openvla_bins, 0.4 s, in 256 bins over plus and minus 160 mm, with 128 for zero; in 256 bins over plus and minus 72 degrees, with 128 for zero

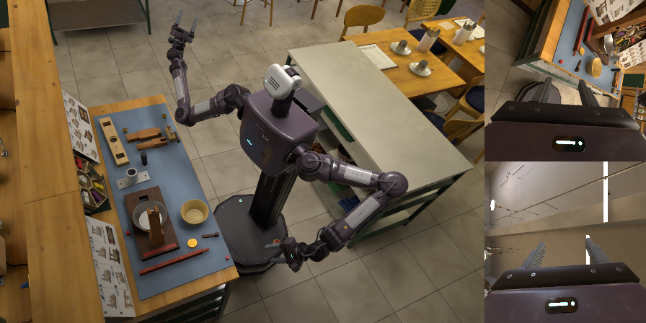R -272 -739 1729, 37 -90 -20, -74 -15 -66, 78. L 115 369 1361, -78 21 59, -39 -90 -19, 52. Base. Camera 1490, 13 -60 -79

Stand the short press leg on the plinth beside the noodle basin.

111 191 188 91 112 144 180 128 128 128 128 128 128 120 128 128 128
